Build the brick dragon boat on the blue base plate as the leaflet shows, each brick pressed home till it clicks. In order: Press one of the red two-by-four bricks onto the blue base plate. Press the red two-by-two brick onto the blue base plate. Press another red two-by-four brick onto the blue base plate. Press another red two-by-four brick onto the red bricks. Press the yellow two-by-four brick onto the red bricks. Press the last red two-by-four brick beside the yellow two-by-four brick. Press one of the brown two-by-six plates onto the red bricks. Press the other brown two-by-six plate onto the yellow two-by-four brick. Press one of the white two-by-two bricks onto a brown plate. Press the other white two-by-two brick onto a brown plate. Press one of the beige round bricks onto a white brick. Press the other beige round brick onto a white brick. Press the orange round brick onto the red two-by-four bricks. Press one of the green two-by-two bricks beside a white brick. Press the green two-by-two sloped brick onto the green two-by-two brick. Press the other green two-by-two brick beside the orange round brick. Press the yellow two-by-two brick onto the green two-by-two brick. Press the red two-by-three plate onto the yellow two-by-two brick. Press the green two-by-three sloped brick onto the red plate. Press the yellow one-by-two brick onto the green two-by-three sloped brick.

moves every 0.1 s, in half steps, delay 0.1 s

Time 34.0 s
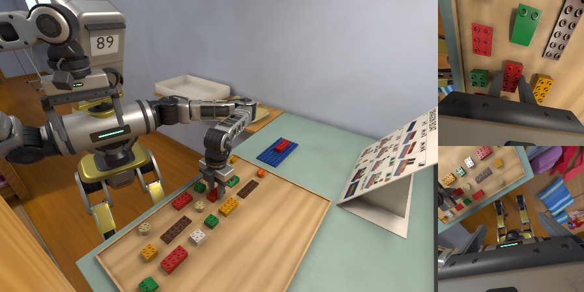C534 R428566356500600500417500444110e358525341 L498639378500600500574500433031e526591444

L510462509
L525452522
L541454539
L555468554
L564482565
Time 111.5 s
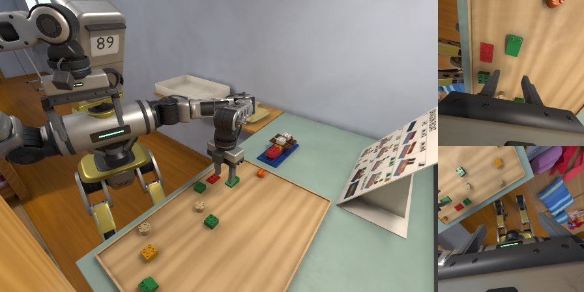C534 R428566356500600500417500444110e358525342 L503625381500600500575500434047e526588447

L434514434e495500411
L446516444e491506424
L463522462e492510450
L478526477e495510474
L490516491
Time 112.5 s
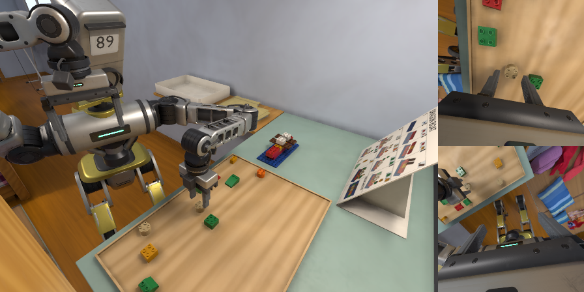C534 R428566356500600500417500444110e358524341 L486631363500600500576500435047e524589423

L500534500
L499528502501502498500
L500516500
hold
L500500500
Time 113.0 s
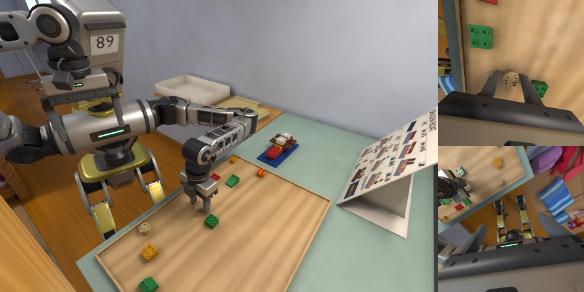C534 R428566356500600500417500444110e358524341 L486639363500600500575500434047e524592423

L500500500500500500460
L500500500500500500460
L500500500500500500469
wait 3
L500502500
hold
hold
L505480504
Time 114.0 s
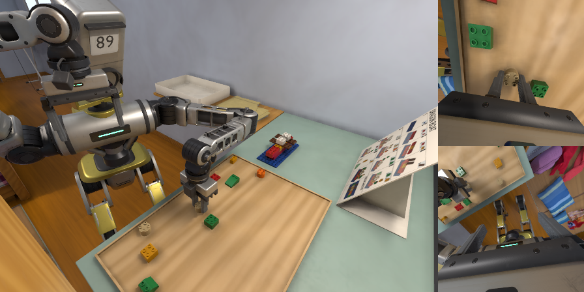C534 R428566356500600500417500444110e358524341 L486639363500600500575500434030e524592423

L511460512
L527450529
L545450545
L561462562
L571474571
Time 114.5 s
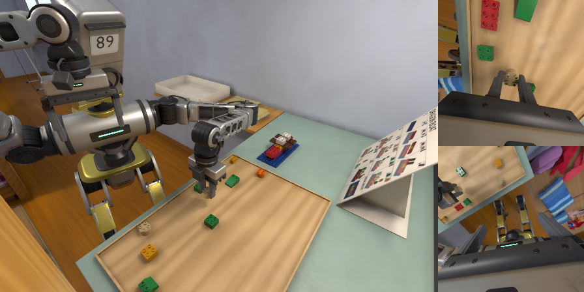C534 R428566356500600500417500444110e358524341 L493628371500600500575500434030e526589431

L573480576
L573484576500500500500
L573486576
L575484577
L575484577
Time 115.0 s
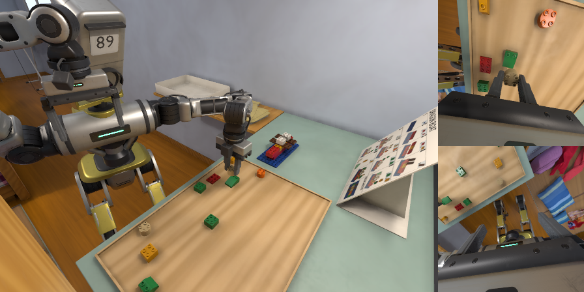C534 R428566356500600500417500444110e358524341 L514623392500600499575500434030e524588458

L575484577
L575486577
L573486576
L574484574
L576484575e480504532
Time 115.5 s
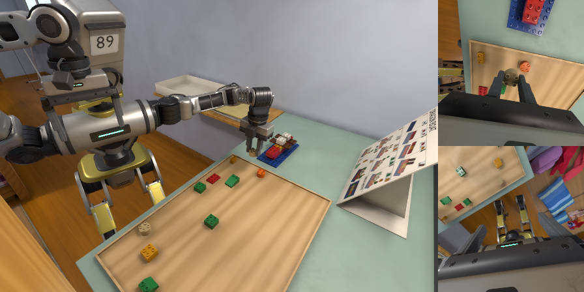C534 R428566356500600500417500444110e358524341 L535618413500600499575500434030e516588477

L575486577e484506525
L575484577e489504517
L574484574e493500510
L572486574e499498504
L567486568
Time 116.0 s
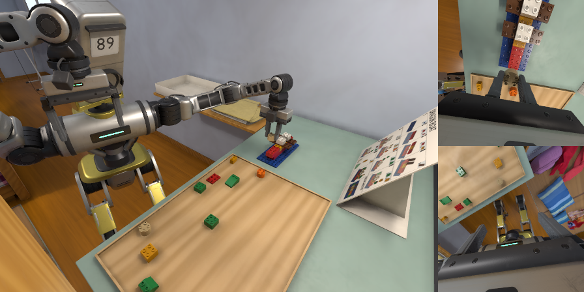C534 R428566356500600500417500444110e358525342 L556614434500600499575500434030e512589484

L560488559
Re498500499 L552490549e507488490
L543494538e507488490
L536496532e508492488
L531496528e508498488
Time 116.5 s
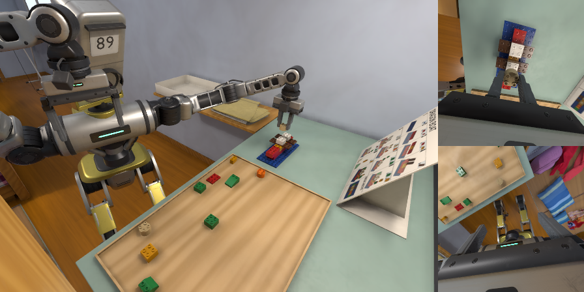C534 R428566356500600500417500444110e358525342 L570612449500600500575500434030e513587482

L527498527e508504486
L526502526500502500500e508506488
L521506521e507504490
L513510512e501502496
L505512504e499500504
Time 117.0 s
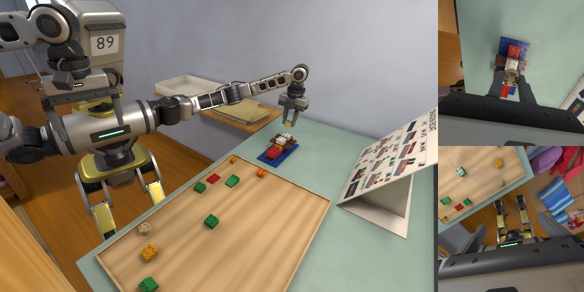C534 R428566356500600500417500444110e358525342 L577612456500600499575500434030e515587478

Le499500504
L500502500e499500502
Le499500502
Le500500500
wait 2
L500518500
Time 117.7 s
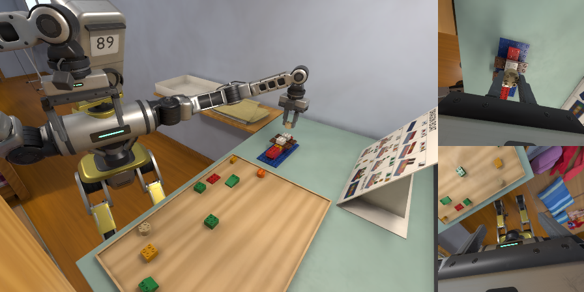C534 R428566356500600500417500444110e358525342 L577613456500600500575500434030e515588479

L499534502
L499536502
L500530500
L501520498
L501512498
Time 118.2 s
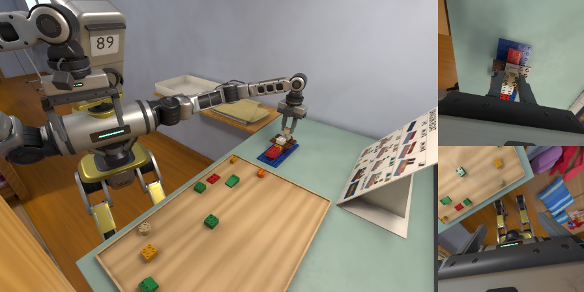C534 R428566356500600500417500444110e358525342 L577621456500600500575500434030e513587482

L500512500
L499516502
L499518502
L500522500
hold
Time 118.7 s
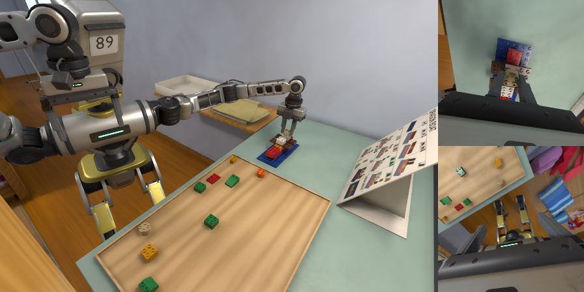C534 R427566356500600500417500444110e358525342 L577623456501600499575499434030e512587483

hold
L500510500
L499502502501500502516
L499500502
L500498500
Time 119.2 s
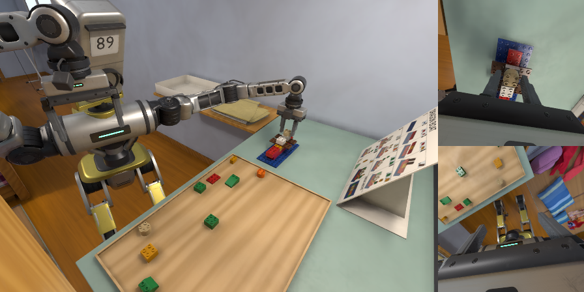C534 R428566356500600500417500444110e358525342 L577623456500600500575500434046e512587483

hold
L500496500
L497478497
L492458491
L475450478
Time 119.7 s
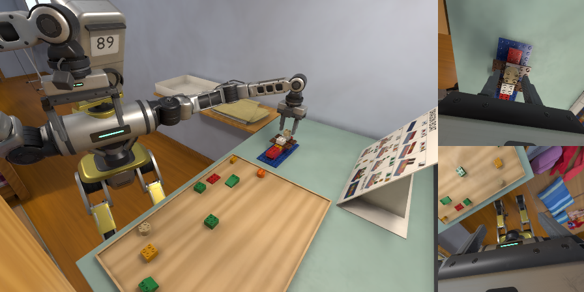C534 R428566356500600500417500444110e358525342 L576620456500600500575500434046e513587482

L458454460
L439472444
L426492434
L420504432
L419510430
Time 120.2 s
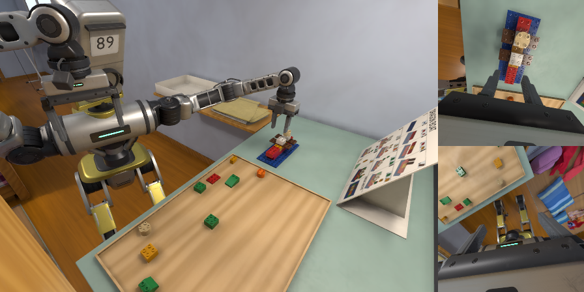C534 R428566356500600500417500444110e358525342 L561612442501600500575500434046e511586484

L419512428499498502500
L420512430
L420512430
L419512428
L420512426498498501500
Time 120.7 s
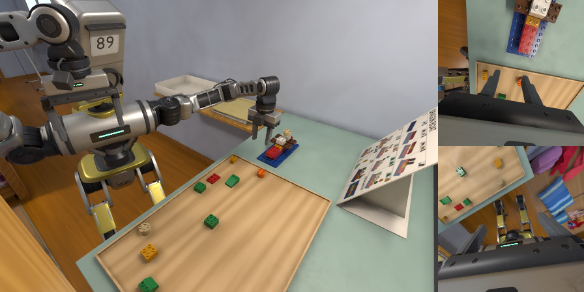C534 R428566356500600500417500444110e358525342 L539615423501600501575500434046e511586484

L419512428
L421512429
L421512429
L419512428e536514427
L419510428e533512418
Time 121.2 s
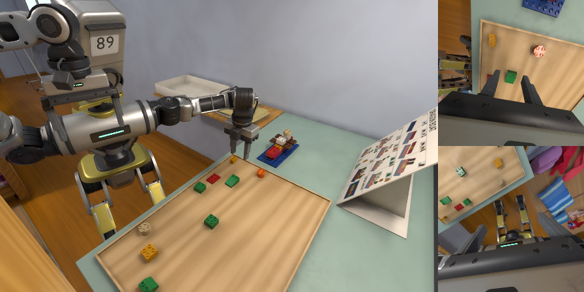C534 R428566356500600500417500444110e358525342 L517618403501600500576500435046e519590472

L421510429499498502500e529508410
L420512430e523498407
L420510430e517484407
Re500498500 L422510431e509472407
L422512431e499474399
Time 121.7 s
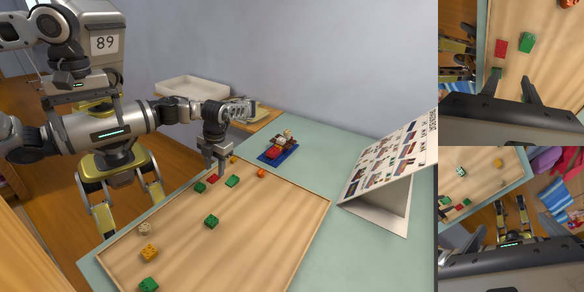C534 R428566356500600500417500444110e358524342 L495621384500600500577500436046e526590447

L420512430e493480398
L421510429499498502500e485478397
L421510429e474478396
L422510431e469490401
L422510431498500499500
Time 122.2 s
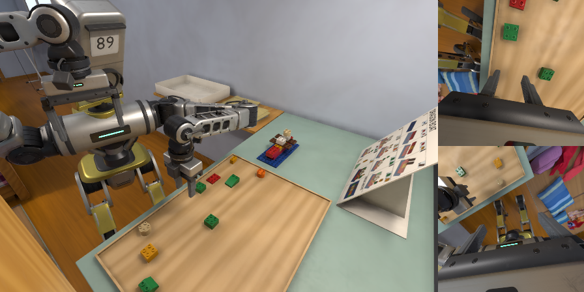C534 R428566356500600500417500444110e358525342 L473624364500600501577501436046e523583418

L421512429
L422514431
L432516440498498501500
L446518451
L463524464
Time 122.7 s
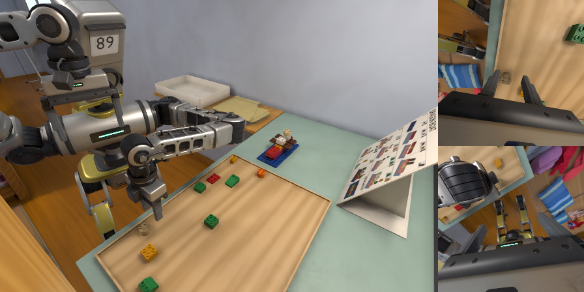C534 R428566356500600500417500444110e358525342 L453627346500600500578500437046e509583393

L477524479500500500500
L490516491
hold
hold
hold
L500516500
